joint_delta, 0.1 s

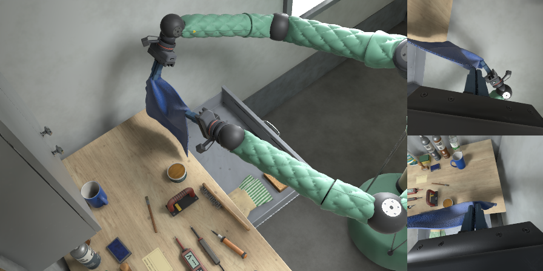R joints 60 72 -28 76 -104 81 -9, 829 -831 1240, 61 4 -79, 7 -100 1, 4. L joints 89 -13 -83 59 -74 18 69, 829 -590 1237, 19 -96 -22, 4 -21 98, 2. Torso joints 706. Camera 1169 211 2376, -24 -51 -83, -81 58 -12

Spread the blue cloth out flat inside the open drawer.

R454523521557514489540497 L514539477562493504535498
